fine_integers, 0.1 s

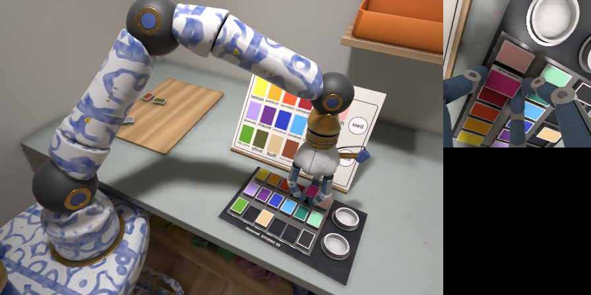R 292 -443 36, -4 -7 -100, -98 20 2, 31, tips 0 -45 147, 11 7 148, -11 7 147. Base. Camera -199 -407 540, 72 26 -64, 37 -93 4
29236,-44335,3616,19377,-23746,479,3119,0,-4529,14657,1095,665,14778,-1068,684,14686,0,0,0

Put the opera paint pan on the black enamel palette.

29314,-44288,2894,19315,-23676,573,1624,0,-3902,14571,925,233,14643,-872,262,14518,-1,-1,0
